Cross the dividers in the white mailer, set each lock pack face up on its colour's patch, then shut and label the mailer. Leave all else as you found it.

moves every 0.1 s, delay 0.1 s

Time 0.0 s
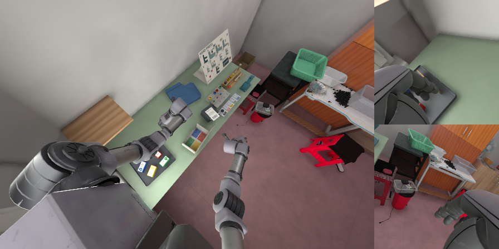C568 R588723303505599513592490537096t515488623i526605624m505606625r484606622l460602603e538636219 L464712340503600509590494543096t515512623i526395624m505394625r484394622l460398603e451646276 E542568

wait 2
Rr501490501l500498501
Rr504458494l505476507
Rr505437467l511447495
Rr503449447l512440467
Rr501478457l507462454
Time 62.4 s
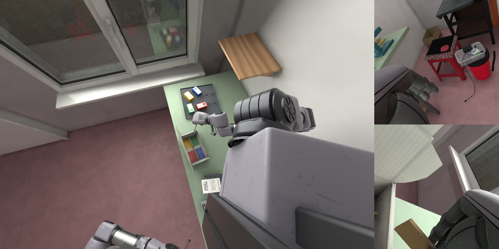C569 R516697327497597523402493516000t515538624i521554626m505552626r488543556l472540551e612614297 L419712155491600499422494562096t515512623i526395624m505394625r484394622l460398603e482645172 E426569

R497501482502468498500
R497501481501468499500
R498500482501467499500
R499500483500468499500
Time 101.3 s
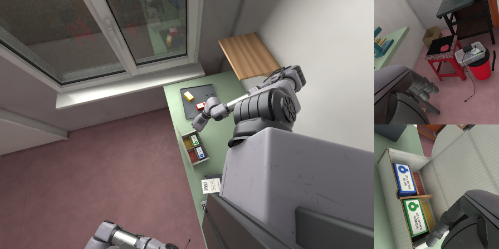C569 R519698325488597522453514413041t524491624i521554625m505540564r489540566l473537559e595593342 L419712155491600499422494562096t515512623i526395624m505394625r484394622l460398603e482645172 E426569

R502500554505477493500
R503500554502478493500
R503500555499478493500
R502499555496478493500
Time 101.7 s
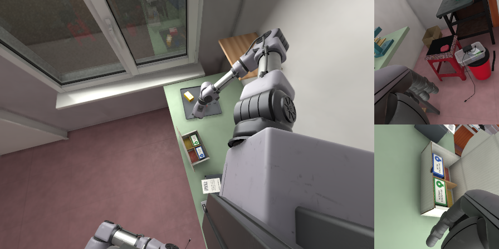C569 R521698346489597523481521404041t524491624i521554625m505540564r489540566l473537559e577581357 L419712155491600499422494562096t515512623i526395624m505394625r484394622l460398603e482645172 E426569

R503500553493477493500
R503500551491477492500
R503501549490478491500
R502502539491482492500
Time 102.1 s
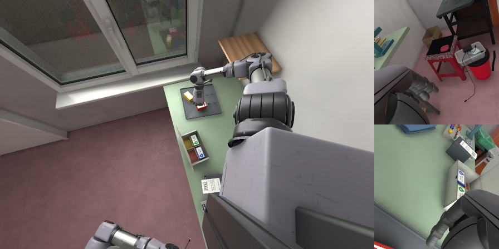C569 R522698371494600508519509402041t524491624i521554625m505540564r489540566l473537559e571606350 L419712155491600499422494562096t515512623i526395624m505394625r484394622l460398603e483645172 E426569

R501502530492486492500
R500501515496492494500
R499501503
R501502499500499498500
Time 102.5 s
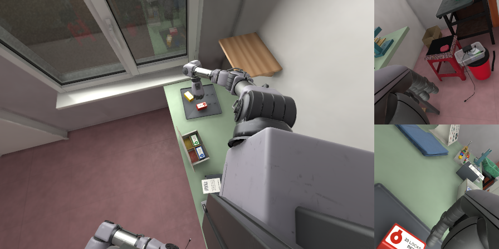C569 R522698379499600499532499405041t524491624i521554625m505540564r489540566l473537559e559617346 L419712155491600499422493562096t515512623i526395624m505394625r484394622l460398603e483646172 E426569

hold
hold
hold
hold
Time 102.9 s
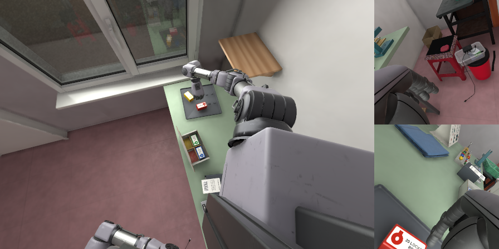C569 R523698379501600499532499405041t524491624i521554625m505540564r489540566l473537559e557618346 L419712155491600499422494562096t515512623i526395624m505394625r484394622l460398603e482645172 E426569

hold
R500501499
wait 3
Rt499505500i500505500
Rt498514502
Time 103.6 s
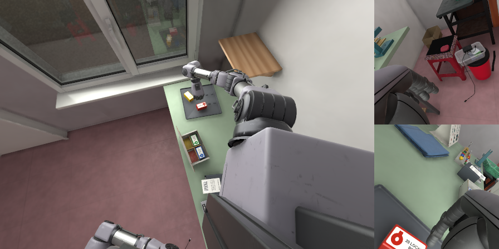C569 R523698379501600499532499405041t524491624i521554625m505540564r489540566l473537559e558618346 L419712155491600499422494562096t515512623i526395624m505394625r484394622l460398603e482645172 E426569

Rt498518502i500505501
Rt500518501i501507501
Rt501515500i501507501
Rt501512498i501507500
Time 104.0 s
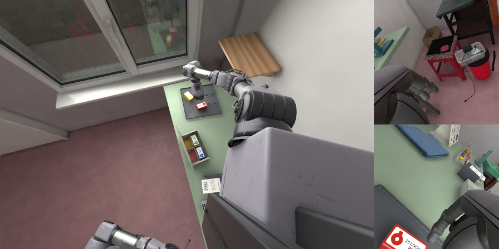C569 R523698379501600499532499405026t522509626i522561626m505540564r489540566l473537559e558618346 L419712155491600499422494562096t515512623i526395624m505394625r484394622l460398603e482645172 E426569

Ri501508501
Ri501508501
Ri501509501
Ri501508500
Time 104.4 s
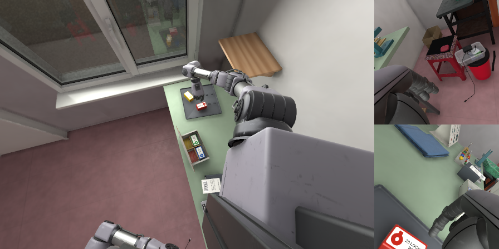C569 R523698379501600499532499405020t523521625i523571627m505540564r489540566l473537559e558618346 L419712155491600499422494562096t515512623i526395624m505394625r484394622l460398603e482645172 E426569

Ri501507499
Ri501507499
Ri501508499
Ri501510499
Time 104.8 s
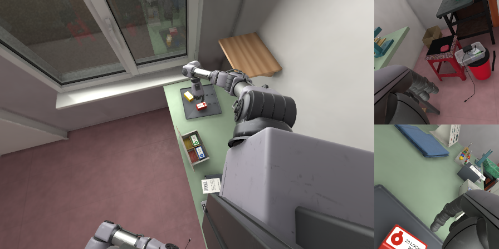C569 R523698379501600499532499405024t523521624i523580626m505540564r489540566l473537559e558618346 L419712155491600499422494562096t515512623i526395624m505394625r484394622l460398603e482645172 E426569

hold
R500499500
hold
hold
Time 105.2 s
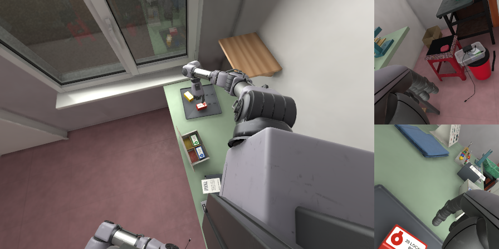C569 R523698379501600499532499405029t523521624i524590625m505540564r489540566l473537559e558618346 L419712155491600499422494562096t515512623i526395624m505394625r484394622l460398603e482645172 E426569

hold
R503512499
R507524497
R508531494
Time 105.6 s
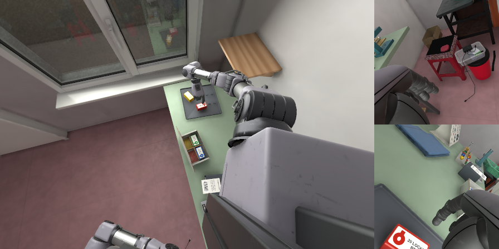C569 R524701378501600499532499405029t523521624i524590625m505540564r489540566l473537559e557619345 L419712155491600499422494562096t515512623i526395624m505394625r484394622l460398603e482645172 E426569

R508530496
R505526499
R502521500501500500500
R500517500
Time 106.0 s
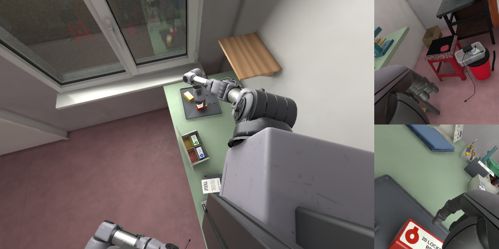C569 R526713377500600498532498405029t523521624i524590625m505540564r489540566l473537559e550625340 L419712155491600499422494562096t515512623i526395624m505394625r484394622l460398603e482645172 E426569

R501515500
R500509500
R499503500
hold
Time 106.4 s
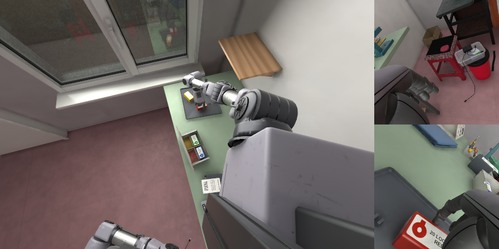C569 R526718377500600499532499405029t523521624i524590625m505540564r489540566l473537559e542627338 L419712155491600499422494562096t515512623i526395624m505394625r484394622l460398603e483645172 E426569

hold
R500500500t500503500i499494500
Rt500513500
hold
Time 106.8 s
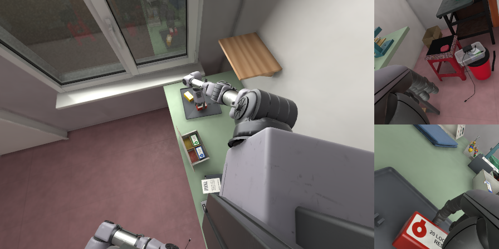C569 R526718377500600499532499405026t523523624i524587625m505540564r489540566l473537559e543628338 L419712155491600499422494562096t515512623i526395624m505394625r484394622l460398603e482645172 E426569

Rt500509500
Rt500510499i500497500
Rt500514497i499494501
Rt500514496i499491500
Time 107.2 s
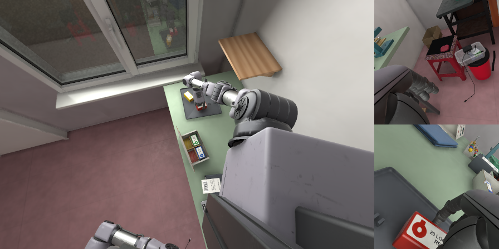C569 R526718377500600499532499405017t523531625i524587625m505540564r489540566l473537559e543628338 L419712155491600499422494562096t515512623i526395624m505394625r484394622l460398603e482645172 E426569

Rt500511497i499488500
Rt500509498i499488500
Rt501507498
hold
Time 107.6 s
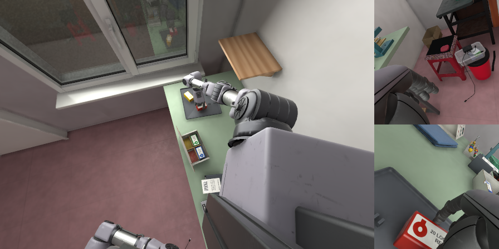C569 R526718377501600499532499405016t522533625i524588626m505540564r489540566l473537559e543628338 L419712155491600499422494562096t515512623i526395624m505394625r484394622l460398603e482645172 E426569

hold
R500492500
R500482501
R501472501
R500466500
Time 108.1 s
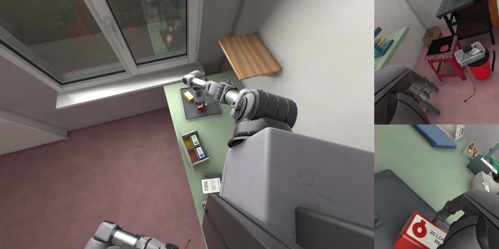C569 R526713377501600500532500405017t522532625i524587626m505540564r489540566l473537559e552625340 L419712155491600499422494562096t515512623i526395624m505394625r484394622l460398603e482645172 E426569

R499464492501503501500
R497467482502507502500
R494478466502512503500
R490488453503517505500
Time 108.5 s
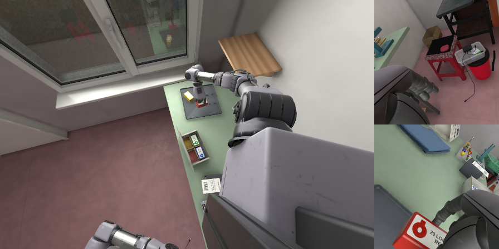C569 R526700374500600502528502404017t522532625i524587626m505540564r489540566l473537559e566615346 L419712155491600499422494562096t515512623i526395624m505394625r484394622l460398603e482645172 E426569

R489493446504519505500
R489494444503520504500
R489495446502520504500
R489495446501521504500
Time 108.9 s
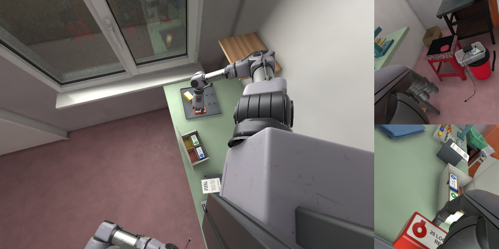C569 R521696353496599509503509400017t522532625i524587626m505540564r489540566l473537559e577595353 L419712155491600499422494562096t515512623i526395624m505394625r484394622l460398603e482645172 E426569

R490496446499522505500
R491498446498522505500
R492499446496523505500
R493499446495524506500
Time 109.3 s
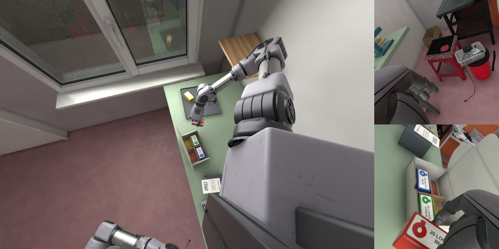C569 R517695330494599511472509405017t522532625i524587626m505540564r489540566l473537559e582588353 L419712155491600499422494562096t515512623i526395624m505394625r484394622l460398603e483646172 E426569

R494500447494525506500
R495501448493525506500
R496502448492527505500
R497503447491528504500
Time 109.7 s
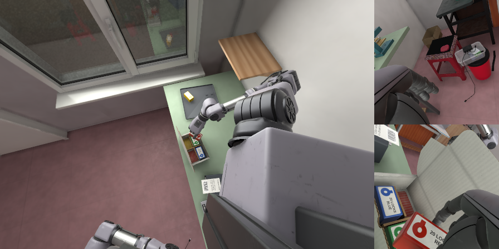C569 R514695308490599506439498420017t522532625i524587626m505540564r489540566l473537559e601606328 L419712155491600499422494562096t515512623i526395624m505394625r484394622l460398603e482645172 E426569

R499505448489528503500
R500506452488526504500
R501506462490522504500
R501505472492516503500
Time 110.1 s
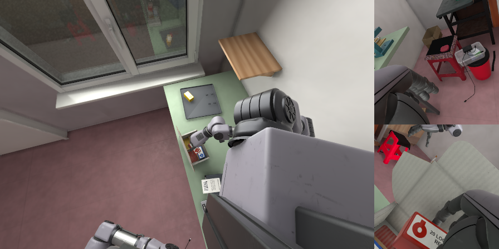C569 R513697284484599495412483456017t522532625i524587626m505540564r489540566l473537559e611618275 L419712155491600499422494562096t515512623i526395624m505394625r484394622l460398603e483645172 E426569

R500502486495509501500
R500501495
R500500500
hold
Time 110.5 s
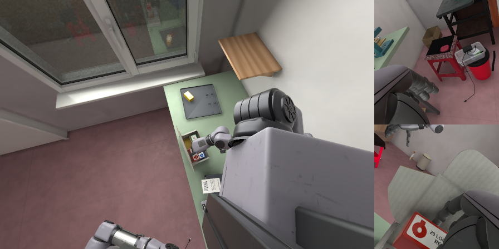C569 R513698278482598491408480467017t522532625i524587626m505540564r489540566l473537559e610618268 L419712155491600499422494562096t515512623i526395624m505394625r484394622l460398603e482645172 E426569

R500501500
R499507501499500502500
R499514502499499504500
R498518501499499504500
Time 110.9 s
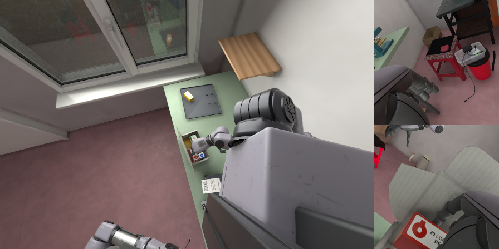C569 R513700278480597490408478467017t522532625i524587626m505540564r489540566l473537559e610618269 L419712155491600499422494562096t515512623i526395624m505394625r484394622l460398603e482645172 E426569

R498518500499500504500
R498517499
R499515500499500501500
R500513500
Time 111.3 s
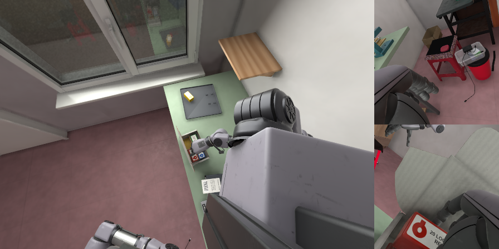C569 R512708278475596489409473467017t522532625i524587626m505540564r489540566l473537559e608621273 L419712155491600499422494562096t515512623i526395624m505394625r484394622l460398603e482645172 E426569

R500511500500500498500
R500507499502500496500
R500503499502500495500
R501502500502500495500
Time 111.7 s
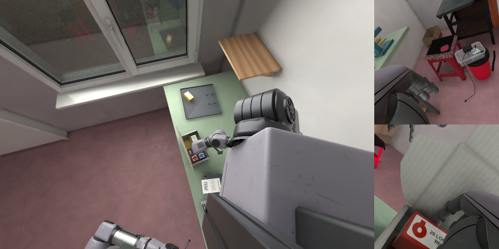C569 R512712278480597490408478467017t522532625i524587626m505540564r489540566l473537559e606624270 L419712155491600499422494562096t515512623i526395624m505394625r484394622l460398603e483645172 E426569

R500502501502500495500
R500502500503500495500
R500501500503500495500
R500501500502500495500
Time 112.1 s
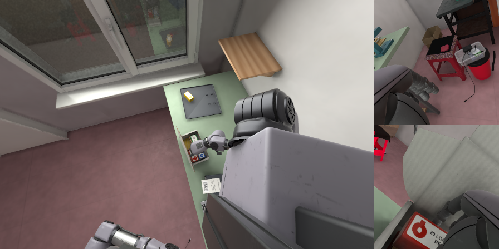C569 R513713278486599493407485466017t522532625i524587626m505540564r489540566l473537559e604625267 L419712155491600499422494562096t515512623i526395624m505394625r484394622l460398603e482645172 E426569

R499501501502500495500
R499502501502500495500
R499502501502500495500
R500502501502500495500
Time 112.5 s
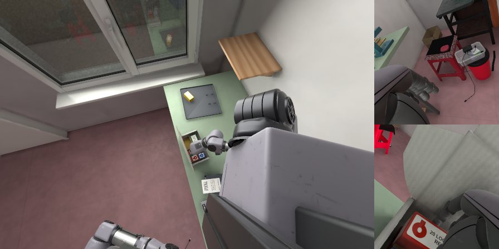C569 R513713279493600496406493466017t522532625i524587626m505540564r489540566l473537559e601626263 L419712155491600499422494562096t515512623i526395624m505394625r484394622l460398603e482645172 E426569

R500501501502500496500
hold
R500500500500500499500
hold
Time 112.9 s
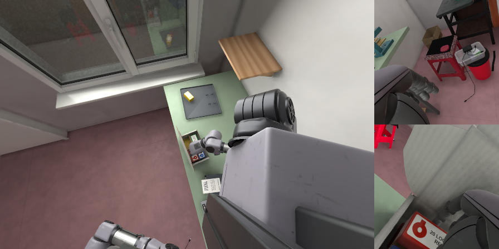C569 R513714279498600498406498466017t522532625i524587626m505540564r489540566l473537559e599628260 L419712155491600499422494562096t515512623i526395624m505394625r484394622l460398603e482645172 E426569

hold
Rt501492500i500502500
Rt503487499i500503500
Rt504487499i500504500
Rt501488499i500502500
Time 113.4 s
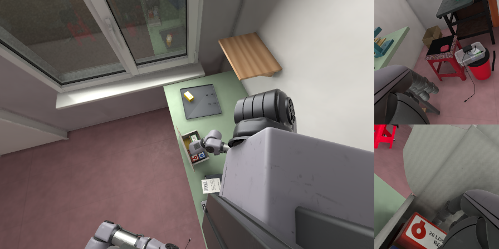C569 R513714279498600498406498466026t524523625i524589626m505540564r489540566l473537559e599628260 L419712155491600499422494562096t515512623i526395624m505394625r484394622l460398603e482645172 E426569

Rt499497500i500500499
Rt498502501i500499500
Ri500499500
Rt499503500
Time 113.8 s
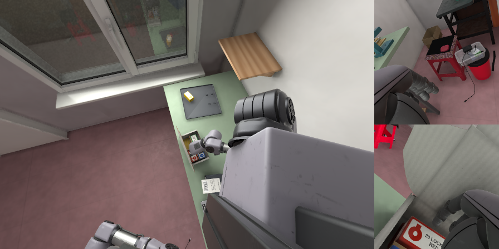C569 R513714279498600498406498466031t524518625i524589626m505540564r489540566l473537559e599628260 L419712155491600499422494562096t515512623i526395624m505394625r484394622l460398603e482645172 E426569

hold
Rt499501500
Rt500501500
hold
R500499500
R500492500i500501500
R500484500
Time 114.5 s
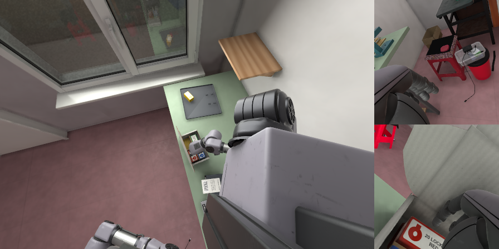C569 R513713279498600498406498466028t523521625i524589626m505540564r489540566l473537559e600627260 L419712155491600499422494562096t515512623i526395624m505394625r484394622l460398603e482645172 E426569

R500474500
R500468502500502500500
R499470513500510503500
R498477525501518506500
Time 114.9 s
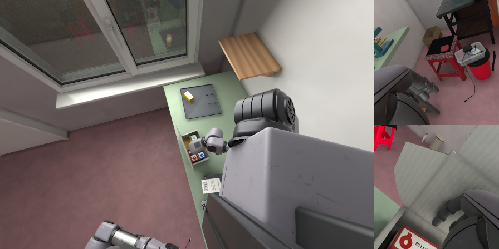C569 R513704279498600498406498467029t523521625i524589626m505540564r489540566l473537559e602624258 L419712155491600499422494562096t515512623i526395624m505394625r484394622l460398603e482645172 E426569

R498487535502525508500
R498496539503529509500
R497501537503529509500
R497501535503528507500
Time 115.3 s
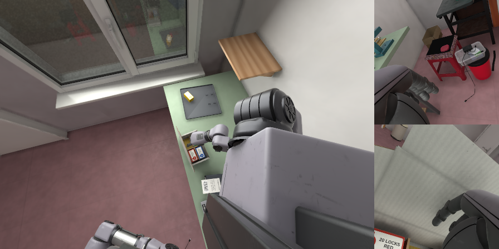C569 R512697293488599502401488499029t523521625i524590626m505540564r489540566l473537559e608619263 L419712155491600499422494562096t515512623i526395624m505394625r484394622l460398603e482645172 E426569

R497501529503523506500
R498501522503517504500
R498501516502513503500
R498501515501512502500
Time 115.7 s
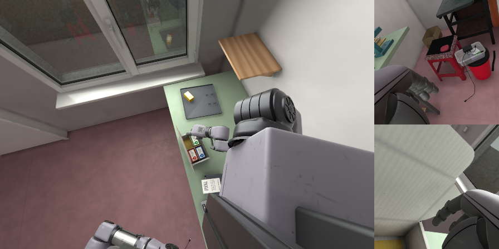C569 R511697306482598510407479531029t523521625i524590626m505540564r489540566l473537559e608620264 L419712155491600499422494562096t515512623i526395624m505394625r484394622l460398603e482645172 E426569

R497501515501512502500
R496501521501516503500
R495500531500524505500
R495499541499530506500
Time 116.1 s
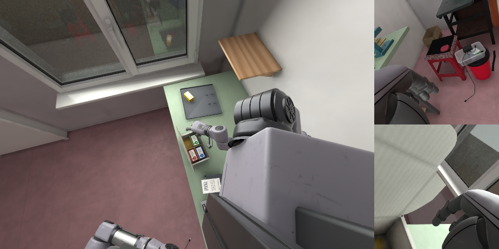C569 R510698315481597516418476552029t523521625i524590626m505540564r489540566l473537559e607622275 L419712155491600499422494562096t515512623i526395624m505394625r484394622l460398603e482645172 E426569

R494499544499532506500
R494500544498532505500
R495501545498533506500
R495501546497533505500
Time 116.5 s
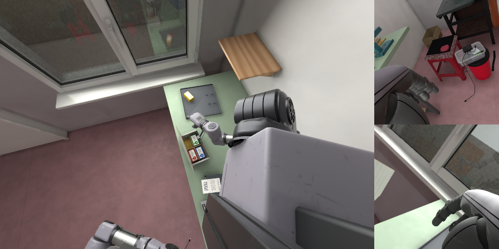C569 R508698331482596522447472580029t523521625i524590626m505540564r489540566l473537559e602628280 L419712155491600499422494562096t515512623i526395624m505394625r484394622l460398603e482645172 E426569

R495500545497533503500
R494500544496533502500
R494500543496532500500
R494501544495533499500
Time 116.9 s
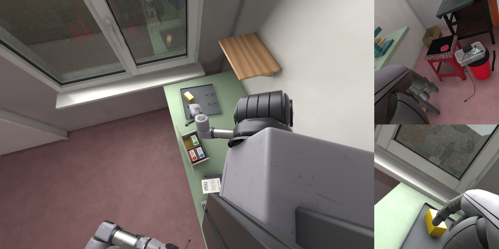C569 R506698350487596525490474596029t523521625i524590626m505540564r489540566l473537559e590637289 L419712155491600499422494562096t515512623i526395624m505394625r484394622l460398603e483646172 E426569

R493500544494533499500
R494500542492532499500
R494500542491532499500
R494500541490531500500
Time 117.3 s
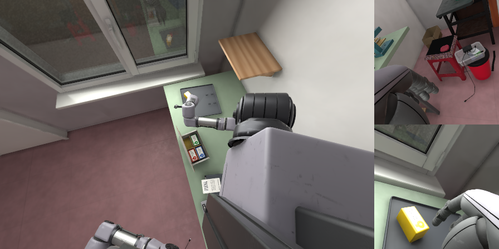C569 R504698371499598519541484590029t523521625i524590626m505540564r489540566l473537559e566643308 L419712155491600499422494562096t515512623i526395624m505394625r484394622l460398603e483646172 E426569

R495501540490530501500
R496500538490527501500
R496500531491522501500
R498500521494515501500
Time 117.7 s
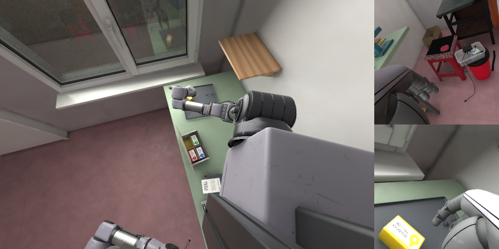C569 R502698385502600506571494570029t523521625i524590626m505540564r489540566l473537559e552640320 L419712155491600499422493562096t515512623i526395624m505394625r484394622l460398603e483646172 E426569

R499500509497507501500
hold
hold
hold
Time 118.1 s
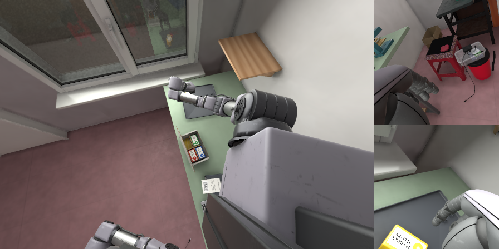C569 R502698391501600500580499560029t523521625i524590626m505540564r489540566l473537559e545638325 L419712155491600499422494562096t515512623i526395624m505394625r484394622l460398603e482645172 E426569

Ri500501500
hold
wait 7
R501512504
R502524508
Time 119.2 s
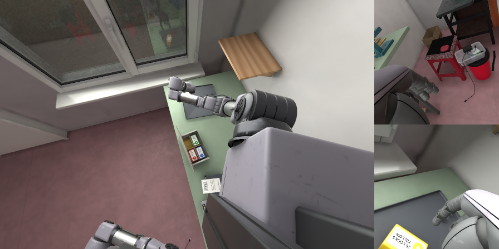C569 R502698391501600500580499560029t523521625i524590626m505540564r489540566l473537559e545638325 L419712155491600499422494562096t515512623i526395624m505394625r484394622l460398603e482645172 E426569

R501530509500499500500
R501529508
R501526505
R500520502
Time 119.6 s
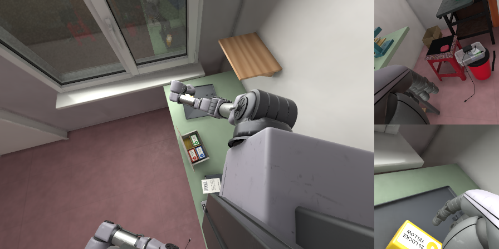C569 R502711394501600500580499560029t523521625i524590626m505540564r489540566l473537559e539638324 L419712155491600499422494562096t515512623i526395624m505394625r484394622l460398603e482645172 E426569

R500517500
R500515501
R500510500
hold
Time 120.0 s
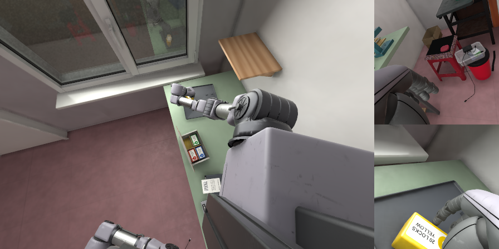C569 R502718395501600500580499560029t523521625i524590626m505540564r489540566l473537559e532639322 L419712155491600499422494562096t515512623i526395624m505394625r484394622l460398603e482645172 E426569

hold
hold
Rt500507500i499494500
Rt499512500
hold
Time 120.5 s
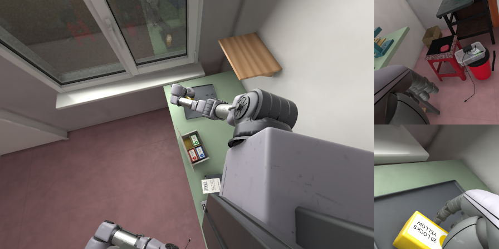C569 R502718395501600500580499560024t523525625i524587626m505540564r489540566l473537559e532639322 L419712155491600499422494562096t515512623i526395624m505394625r484394622l460398603e482645172 E426569

hold
Rt500510498i500496500
Rt501511497i499494499
Rt501511497i499493499
